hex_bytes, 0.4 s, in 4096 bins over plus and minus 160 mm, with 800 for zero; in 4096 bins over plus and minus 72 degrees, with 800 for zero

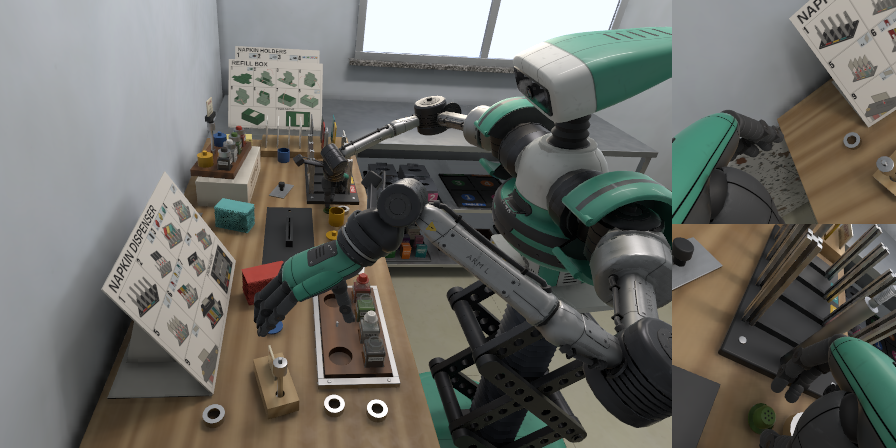R 24 707 1267, 0 100 0, 9 0 100, 33, tips 15 23 124, 24 71 126, 6 71 125, -10 40 66, -22 39 60. L -10 448 470, 0 100 0, 100 0 8, 96, tips 15 12 123, 21 -106 124, 4 -106 125, -13 -107 122, -28 -104 102. Base. Camera 751, 4 53 85, 100 -7 0

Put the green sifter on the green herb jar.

8097FF8EB800800800CCA8028408007FF78C80A80A7AD801800800800800800800800800800800800800000800800800800800800800800800800800800800800800800800800
